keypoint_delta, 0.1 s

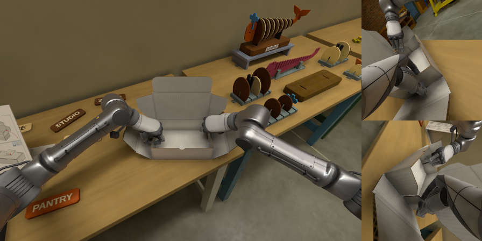R 124 585 491, -1 83 56, -100 -2 2, 0, tips 19 44 122, 19 58 123, 7 48 68, -11 46 61. L -111 605 436, 0 100 5, -100 0 -4, 0, tips 19 -44 121, 20 -58 123, 7 -49 68, -11 -47 60. Base. Head 0 47. Camera 636, 0 73 68, 100 0 0

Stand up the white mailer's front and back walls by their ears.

R501512492500488516500488517t502525486i506474481r500499500 L499505500500500501500500501t503474485i505525482m500500500r500501500 B500500500 E501500
